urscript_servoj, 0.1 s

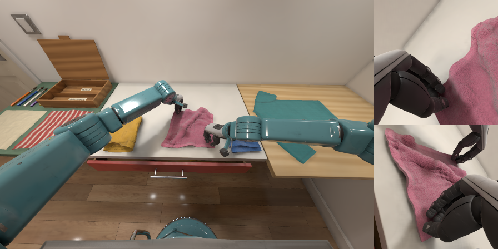R joints 84 46 -98 119 39 -52 54, 473 -107 140, 0 0 -100, 82 58 0, 8, tips 15 35 124, 21 58 125, 4 58 125. L joints 76 10 -72 59 41 -58 37, 674 45 141, 0 0 -100, -97 26 0, 8, tips 15 -35 124, 21 -58 125, 4 -58 125. Torso joints 243. Base. Head 0 50. Camera 172 0 625, 64 0 -77, 0 -100 0
servoj([1.4594, 0.7979, -1.7189, 2.0715, 0.6888, -0.9097, 0.9437]) # right
rq_move(234) # right
set_thumb([0.015, 0.035, 0.124]) # right
set_index([0.021, 0.058, 0.125]) # right
set_middle([0.004, 0.058, 0.125]) # right
servoj([1.3244, 0.1763, -1.2480, 1.0317, 0.7177, -1.0041, 0.6436]) # left
rq_move(234) # left
set_thumb([0.015, -0.035, 0.124]) # left
set_index([0.021, -0.058, 0.125]) # left
set_middle([0.004, -0.058, 0.125]) # left
set_torso([0.243])
set_base([0.000, 0.000, 0.0000])
set_head([-0.0010, 0.8731])

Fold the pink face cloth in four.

servoj([1.4501, 0.7956, -1.7206, 2.0646, 0.6787, -0.9040, 0.9450]) # right
rq_move(233) # right
set_thumb([0.015, 0.036, 0.124]) # right
set_middle([0.004, 0.058, 0.126]) # right
servoj([1.3188, 0.1731, -1.2491, 1.0231, 0.7140, -0.9953, 0.6424]) # left
set_middle([0.004, -0.059, 0.125]) # left
set_base([0.000, 0.000, 0.0001])
